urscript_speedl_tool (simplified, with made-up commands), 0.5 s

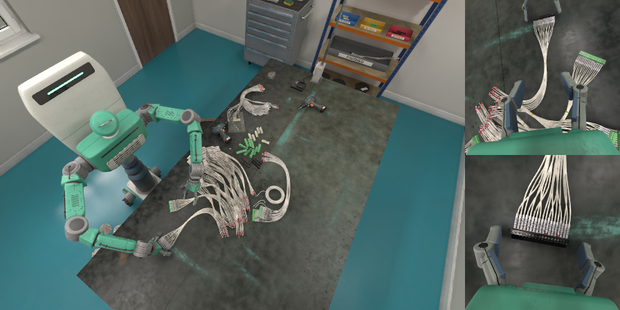R -439 1523 307, 23 94 25, 73 0 -68, 116. L -270 1368 544, -25 79 -57, -83 13 55, 63. Base. Camera 2312, 0 84 54, 100 1 0

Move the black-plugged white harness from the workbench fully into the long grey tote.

right: speedl(in_tool([0.001, 0.000, 0.002, 0.00, 0.00, 0.00]), a=5)
right: rq_move(88)
left: speedl(in_tool([0.000, 0.000, 0.000, 0.00, 0.00, 0.00]), a=5)
left: rq_move(115)
set_base([0.000, 0.000, 0.000])
